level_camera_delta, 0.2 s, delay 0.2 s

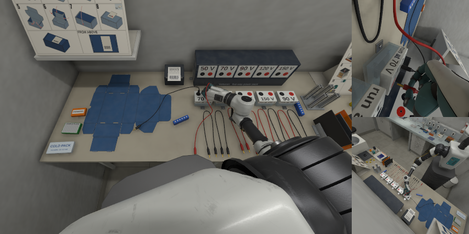R 176 621 533, -12 34 93, -99 -4 -12, 0, tips 18 35 107, 19 54 110, 7 46 61, -10 44 54, -22 43 49. Base. Head -20 60. Camera 714, 0 87 49, 100 0 0

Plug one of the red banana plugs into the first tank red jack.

R500504500495499497500t501516491i504481487m500499501r499500500l501499501 B500500500
